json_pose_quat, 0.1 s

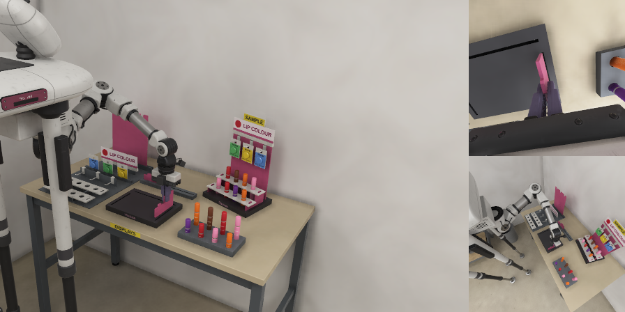R 576 -234 89, 0 0 -100, 0 -100 0, 4. Base. Camera -721 -1113 948, 84 38 -39, 44 -89 8
{"arm": {"position": [0.576, -0.234, 0.089], "rotation": [0.002, 1.000, 0.000, -0.001], "gripper": 0.004}, "base": [0.000, 0.000, 0.000]}

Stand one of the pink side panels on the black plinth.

{"arm": {"position": [0.575, -0.235, 0.082], "rotation": [0.001, 1.000, 0.000, -0.001], "gripper": 0.000}}
